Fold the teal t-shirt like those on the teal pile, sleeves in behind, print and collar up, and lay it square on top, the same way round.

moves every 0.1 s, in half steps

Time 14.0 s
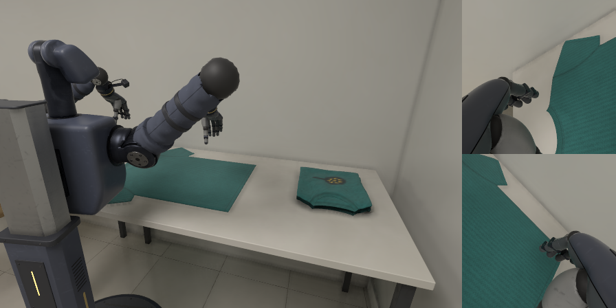C520 R477576511500600500511500599096t515488623i521606624m504606625r487607622l472604602e493511410 L374565543500600500489500401096t515512623i521394624m504394625r487393622l472396602e300554527

hold
R518492499500510500500e506508494
R545482498500524500500e506514489
R564474496500532500500e506514486
R568474495500534500500e506512489
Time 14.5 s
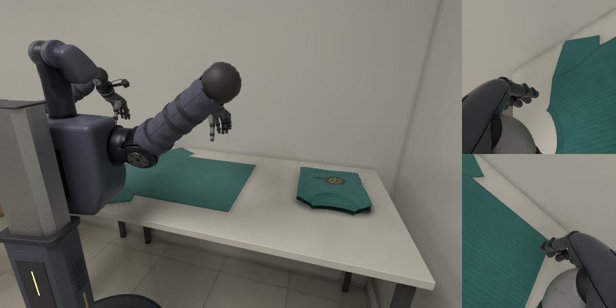C520 R487572510500600500528500596096t515488623i521606624m504606625r487607622l472604602e494513408 L374565543500600500489500401096t515512623i521394624m504394625r487393622l472396602e300554527

R568472495500534500500e497498494
R568474495500536500500e493492499
R568472495499536499500e500502503
R567472496499534499500e501500507
R568474498499534499500e496488510
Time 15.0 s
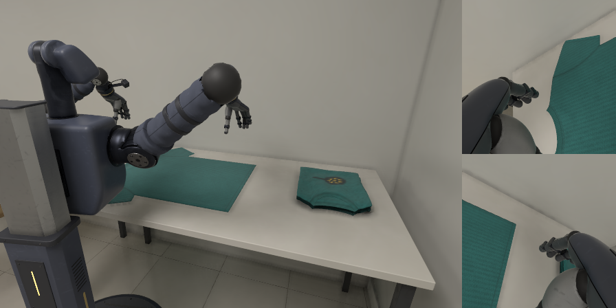C520 R506565509499600500557500582096t515488623i521606624m504606625r487607622l472604602e494513408 L374565543500600500489500401096t515512623i521394624m504394625r487393622l472396602e300554527

R569474496500534497500e504496513
R568472495501534499500e508502514
R568472495500536500500e501492518
R567474496500536500500
R567472496499534499500
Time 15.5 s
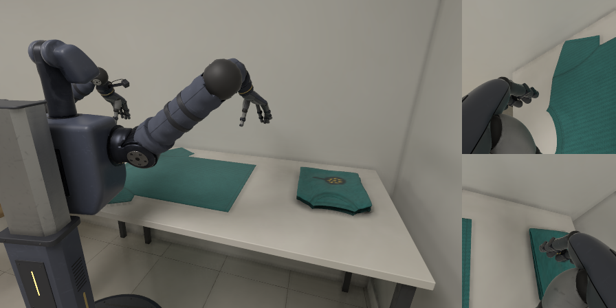C520 R522559508499600500579500561096t515488623i521606624m504606625r487607622l472604602e494511412 L374565543500600500489500401096t515512623i521394624m504394625r487393622l472396602e300554527

R567472496499534499500
R568472498501534499500e507496530
R569474496501534499500e512504533
R569476494499536499500e505496537
R568474495499536499500e500486542
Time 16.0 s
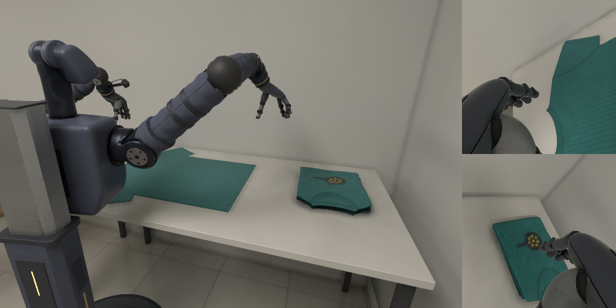C520 R543551507500600500596501530096t515488623i521606624m504606625r487607622l472604602e495509421 L375565543500600500489500401096t515512623i521394624m504394625r487393622l472396602e300554527

R565472498501534499500e498484547
R548478498501524499500
R523490497500512500500
hold
hold
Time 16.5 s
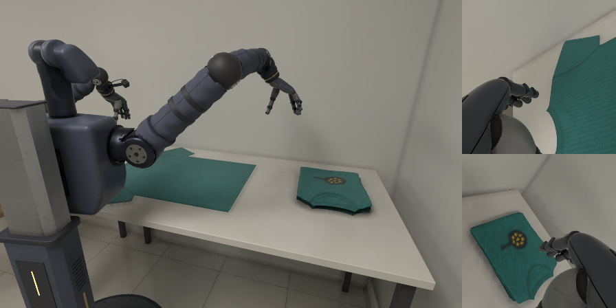C520 R551547506499600500599501515096t515488623i521606624m504606625r487607622l472604602e495507428 L374565543500600500489500401096t515512623i521394624m504394625r487393622l472396602e300554527

hold
hold
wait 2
R500500500
Re501494499 Le497498500
Re503488497 Le497496500
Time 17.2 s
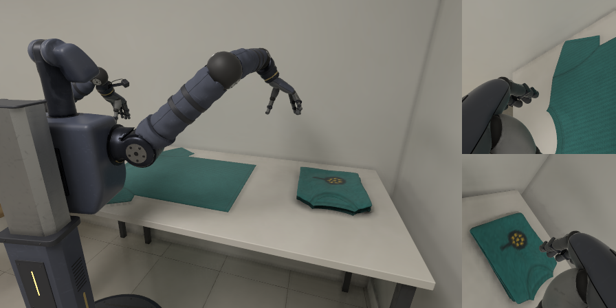C520 R551547506500600500599500515096t515488623i521606624m504606625r487607622l472604602e495507428 L374565543500600500489500401096t515512623i521394624m504394625r487393622l472396602e300554527

R500502500e503486497 L500502500e494494500
Re503486497 Le494494500
Re506486497 Le494492500
Re507482496 Le494490500
Re506480497 Le494490500
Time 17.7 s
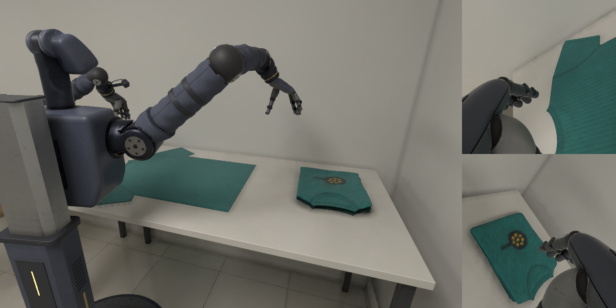C520 R551547506500600500599500515096t515488623i521606624m504606625r487607622l472604602e496503427 L374565543500600500489500401096t515512623i521394624m504394625r487393622l472396602e299551527

Re506478497 Le493490499
Re507476496 Le493488499
Re507474496 Le493486499
Re507472499 Le492486497
Re507470499 Le492486497
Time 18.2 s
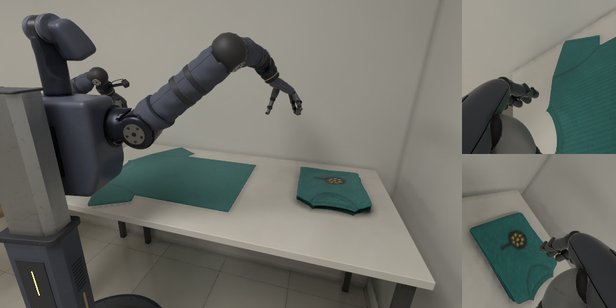C520 R551547506500600500599500515096t515488623i521606624m504606625r487607622l472604602e498496426 L374565543500600500489500401096t515512623i521394624m504394625r487393622l472396602e297548527

Re510470499 Le492484497
Re510468499 Le490482496
Re508468500 Le490482496
Re507468501 Le492482494
Re508470503 Le492482494
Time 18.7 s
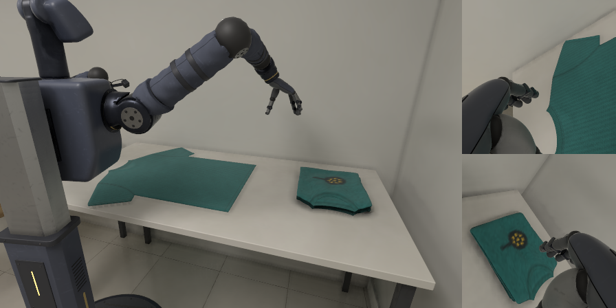C520 R551548506500600500599500515096t515488623i521606624m504606625r487607622l472604602e500487426 L374565543500600500489500401096t515512623i521394624m504394625r487393622l472396602e295543526

Re508470503 Le492482494
Re508470503 Le492482494
Re508470503 Le493482493
Re508470506 Le493482493
Re508470506 Le493482493
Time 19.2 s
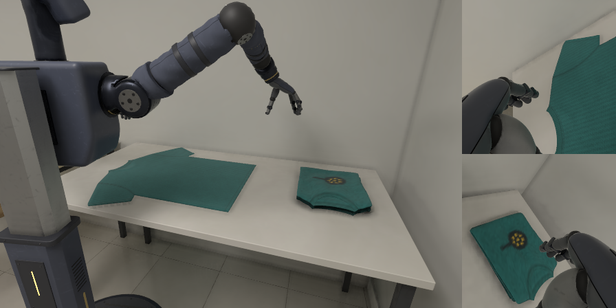C520 R551548506500600500599500515096t515488623i521606624m504606625r487607622l472604602e503479427 L374565543500600500489500401096t515512623i521394624m504394625r487393622l472396602e294538524

Re508470506 Le493480493
Re510472507 Le493480493
Re510472507 Le493480493
Re510472507 Le494480491
Re510472507 Le494478491
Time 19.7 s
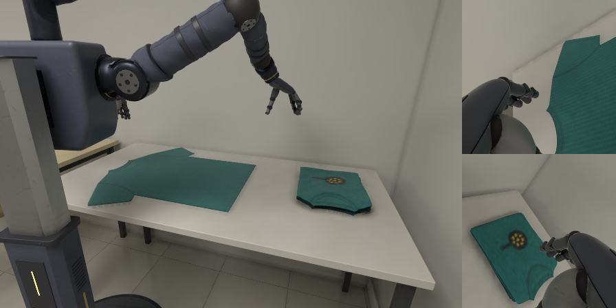C520 R551547506500600500599500515096t515488623i521606624m504606625r487607622l472604602e505471429 L374565543500600500489500401096t515512623i521394624m504394625r487393622l472396602e292533523

R499500499e510474507 Le494478491
Re510474507 Le494478491
Re510476510 Le494478491
Re510478510 Le496478493
Re510482507 Le496480493
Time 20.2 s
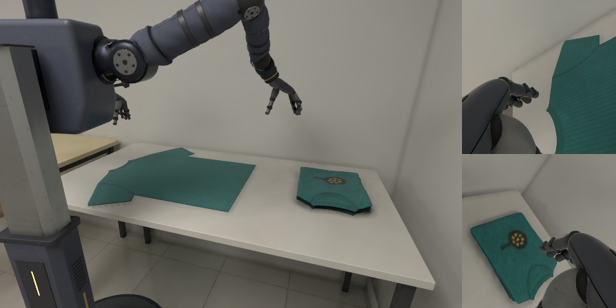C520 R551548506500600500599500515096t515488623i521606624m504606625r487607622l472604602e508465431 L374566543500600500489500401096t515512623i521394624m504394625r487393622l472396602e291527520

Re508484506 Le497484494
R500498500e506488506 L499498499e497486494
Re504490504 Le499488496
Re504490504 Le499490496
Re504492504 Le499490496
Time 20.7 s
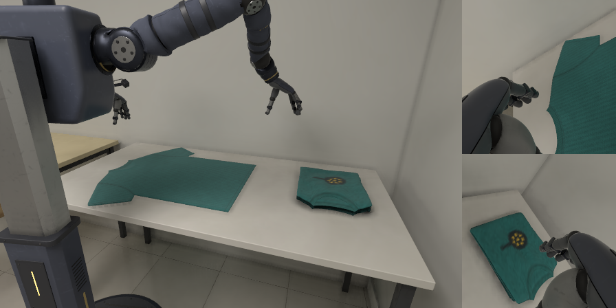C520 R551547506500600500599500515096t515488623i521606624m504606625r487607622l472604602e510461432 L374565543500600500489500401096t515512623i521394624m504394625r487393622l472396602e290523519

hold
Re503496500 Le499494499
hold
hold
hold
hold
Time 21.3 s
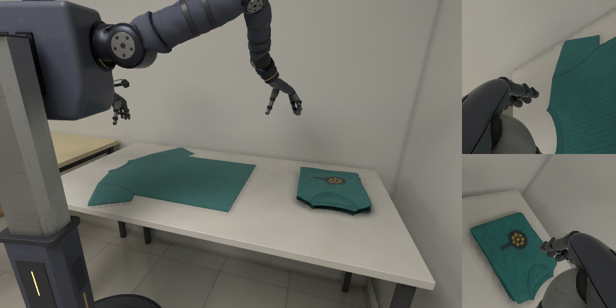C520 R551548506500600500599500515096t515488623i521606624m504606625r487607622l472604602e510461433 L374565543500600500489500401096t515512623i521394624m504394625r487393622l472396602e290522519

R490508493499494499500t500501500i500499500m500499500r500499500l500499500 L500512494500502500500t500498500i500501500m500501500r500501500l500501500
R480522488499490499500i500499500m500499500r500498500l500499501 L500526486500504500500t500493502i500503501m500502500r500503500l500502501
R475528486500488500500t500507502i500496501m500496500 L499534482500504500500t500495501i500503501m500503500
R475532483501486501500t500502501i500498501r500497500l500498501 L500536480500504500500t500499500m500503500r500503500l500503502
R473534481500484500500m500498500r500498500 L502538479500506500500l500502501
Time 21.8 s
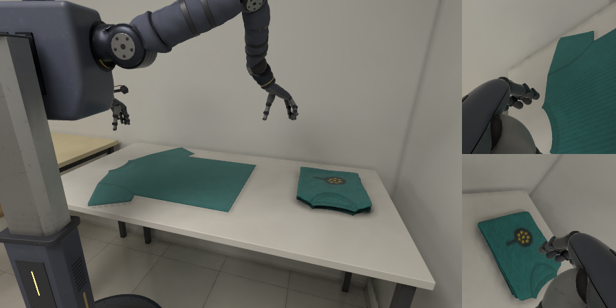C520 R546553503500600500597500524095t515492624i521603625m504603625r488604622l472603603e510460431 L374572540500600500486500401095t515507624i521398625m504397625r488397622l472398603e290525517

R470536481500482500500t500501500i500499500r500497500 L502540476500506500500t499500500i500502500m500503500r500503500l500501500
R469538483500482500500t500506501i500496501m500499500l500499501 L499540473500506500500t500499500r500502500l500501500
R468540481500482500500t500503500i500498500m500497500r500497500l500501500 L497540472500506500500t500497500i500503500m500503500r500503500l500499500e494514489
R465542478500482500500t500504501i500498501m500498500l500498501 L499542470500506500500t500494501m500501500l500501501
R465544476500480500500t500510502i500495501m500496501r500497500l500496502 L500544469501506499500t500497500i500503500m500503500r500503500l501500500
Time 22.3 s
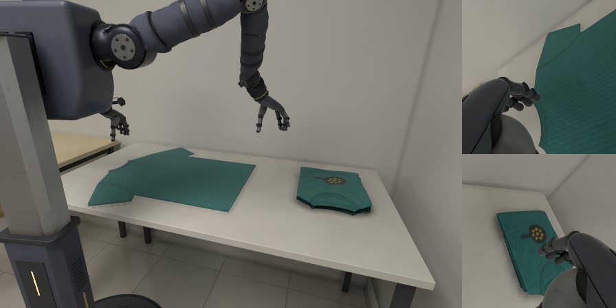C520 R538564498500600500592500540089t515496625i521600626m504600625r488600622l472601604e510461429 L374583533499600500481500402089t515504624i521401626m504400625r488401622l472399604e289530513

R463546477500480500500t500501500i500500499m500499500 L500544466501506499500t500495501m500502500l500503502
R463546477500480500500t500507500i500497500m500498500r500497500l500497501 L499542465499506499500t500489501i500505501m500504500r500504500l500504502
R463546477500478500500t500495498i500501499m500498499l500501500 L498540463499506499500t500498500i500501500m500501500l500502501
R462548476500478500500t500500499i500498500m500498500r500496500l500498501 L496540462500508500500t500492500i500505500m500503500r500504500l500504502e496516487
R462548476500478500500t500513500i500491500m500495500 L496538459500508500500t500503499i500500499m500503500l500501500
